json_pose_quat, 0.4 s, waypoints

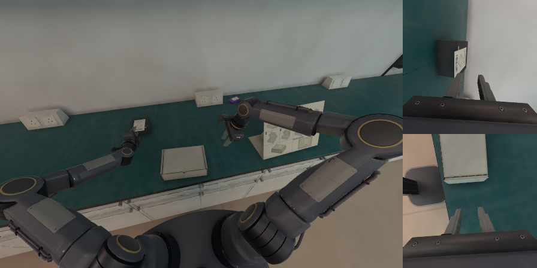R 442 -217 212, 10 26 -96, 99 -7 8, 33. L 685 274 130, 98 -2 -21, 21 -1 98, 33. Base. Camera 50 -16 741, 65 -13 -75, -20 -98 0
{"right": {"position": [0.442, -0.217, 0.212], "rotation": [0.059, -0.721, -0.679, -0.125], "gripper": 0.033}, "left": {"position": [0.685, 0.274, 0.130], "rotation": [0.446, 0.559, 0.543, 0.441], "gripper": 0.033}, "base": [0.000, 0.000, 0.000]}

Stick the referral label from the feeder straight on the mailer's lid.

{"left": {"position": [0.686, 0.278, 0.092], "rotation": [0.447, 0.551, 0.547, 0.443]}}
